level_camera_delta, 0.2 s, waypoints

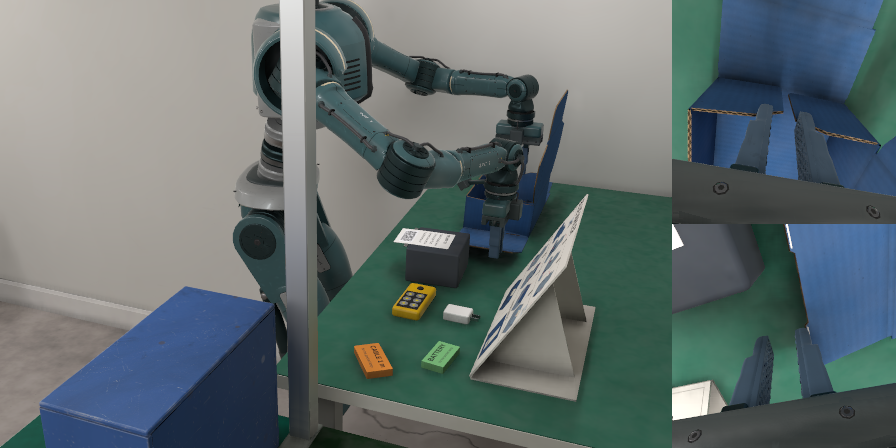R 339 707 1548, 0 100 -2, 40 1 92, 21. L 464 666 1955, 2 100 0, 92 -2 -39, 21. Base. Camera 753, 0 39 92, 100 0 0

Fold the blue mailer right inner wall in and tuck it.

R506474569499500492502 L498511501500501501501 B500500500
